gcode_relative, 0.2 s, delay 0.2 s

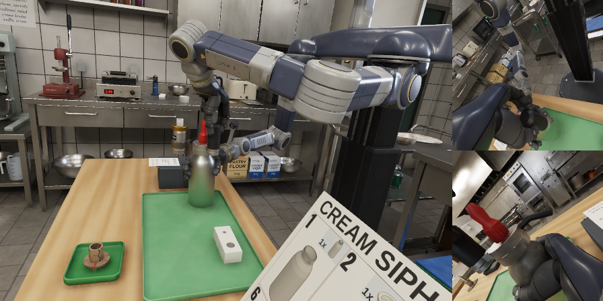R 483 21 957, 28 94 -18, 96 -28 2, 63, tips 16 10 124, 21 92 126, 5 84 125, -13 89 121, -27 95 107. L 464 53 1090, 0 0 -100, 71 70 0, 25, tips 16 -26 124, 24 -66 125, 6 -67 125, -10 -43 56, -22 -42 51. Base. Camera 664 758 1266, -30 -90 -30, -95 29 9

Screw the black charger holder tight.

T1 G91 G1 X0.0 Y0.0 Z0.0 A0.0 B0.0 C0.0 S47.8
T2 G91 G1 X0.3 Y0.3 Z0.0 A0.0 B0.2 C-1.4 S27.1
T2 M100 (thumb) 1.0 11.3 2.1
T2 M100 (index) 0.9 -6.1 1.0
T2 M100 (middle) 0.0 -6.1 1.1
